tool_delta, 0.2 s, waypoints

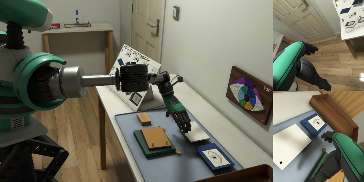R 213 674 1013, 5 100 1, 56 -3 -83, 96, tips 15 -24 116, 21 118 117, 4 119 117, -12 120 114, -28 116 93. L -550 385 1505, 0 100 0, -69 0 -72, 96, tips 15 12 123, 21 -106 124, 4 -106 125, -13 -107 122, -28 -104 102. Base. Camera 771, 2 45 89, 100 -3 0

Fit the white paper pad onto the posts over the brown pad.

R523506502503501446500t500500500i500499500m500500500r500500500l500500500 L500500500 B500500500
